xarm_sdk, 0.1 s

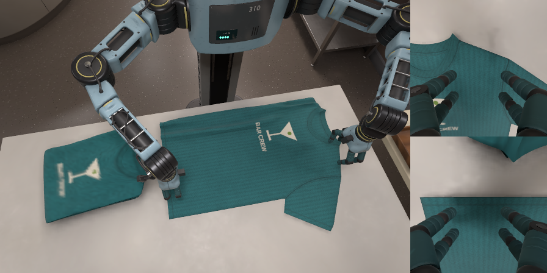R 515 -297 51, 0 0 -100, -100 1 0, 63, tips 18 -40 131, 19 40 131, -19 40 131, -19 -39 131. L 515 293 97, 0 0 -100, 100 0 0, 63, tips 19 40 131, 19 -40 131, -19 -40 131, -19 40 131. Base. Camera 719 -214 852, -41 7 -91, 17 98 -1
right.set_servo_cartesian([515.2, -297.3, 51.2, 180.0, 0.0, -90.3])
right.set_gripper_position(483)
right.move_thumb(18.4, -39.8, 130.7)
right.move_index(18.6, 39.8, 130.9)
right.move_middle(-18.6, 39.6, 130.9)
right.move_ring(-18.6, -39.4, 131.0)
left.set_servo_cartesian([515.4, 293.2, 97.5, -179.7, -0.2, 89.8])
left.set_gripper_position(482)
left.move_thumb(18.6, 39.8, 130.9)
left.move_index(18.6, -39.7, 131.1)
left.move_middle(-18.6, -39.6, 131.1)
left.move_ring(-18.6, 40.0, 130.8)
base.move(0.0, 0.0, 0.0)

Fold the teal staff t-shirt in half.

right.set_servo_cartesian([515.3, -297.1, 39.5, 180.0, 0.0, -90.3])
right.set_gripper_position(486)
right.move_thumb(18.4, -39.9, 130.7)
right.move_index(18.6, 40.3, 130.8)
right.move_middle(-18.6, 39.7, 130.9)
right.move_ring(-18.6, -39.7, 131.0)
left.set_servo_cartesian([514.6, 293.0, 67.3, -179.9, -0.1, 89.8])
left.set_gripper_position(484)
left.move_thumb(18.6, 39.6, 130.8)
left.move_index(18.6, -40.2, 130.9)
left.move_middle(-18.6, -39.9, 131.1)
left.move_ring(-18.6, 40.2, 130.8)
base.move(0.1, 0.0, 0.0)
